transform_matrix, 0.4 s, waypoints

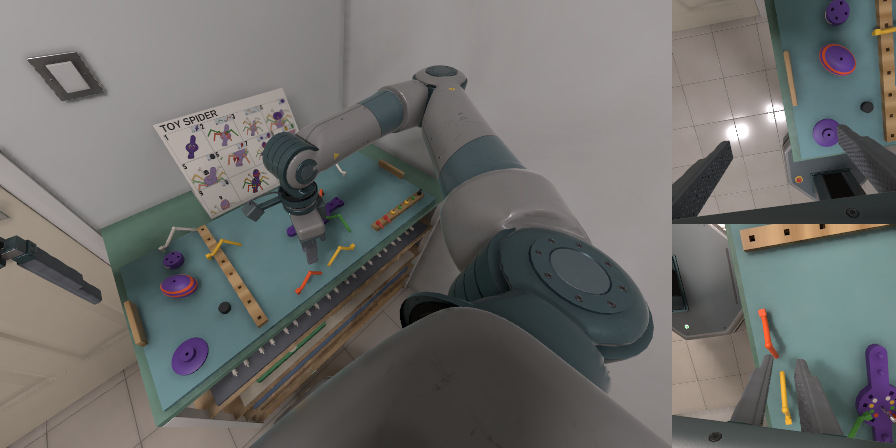R 401 -202 910, 0 -3 -100, 96 -27 1, 27. L 476 215 1033, 0 0 -100, 0 -100 0, 128. Base. Head -39 49. Camera 116 -49 1383, 51 -41 -76, -63 -78 0
right matrix: 0.272 0.962 -0.002 0.401 0.962 -0.272 -0.026 -0.202 -0.025 0.005 -1.000 0.910; gripper: 0.027
left matrix: 1.000 0.001 -0.003 0.476 0.001 -1.000 0.000 0.215 -0.003 0.000 -1.000 1.033; gripper: 0.128
base: 0.000 0.000 0.000
head: -0.682 0.855

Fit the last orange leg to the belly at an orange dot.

right matrix: -0.137 0.991 0.003 0.381 0.990 0.137 -0.023 -0.162 -0.023 0.000 -1.000 0.894
left matrix: 1.000 0.001 -0.003 0.476 0.001 -1.000 -0.001 0.215 -0.003 0.001 -1.000 1.033
base: 0.000 0.000 -0.001
head: -0.679 0.856
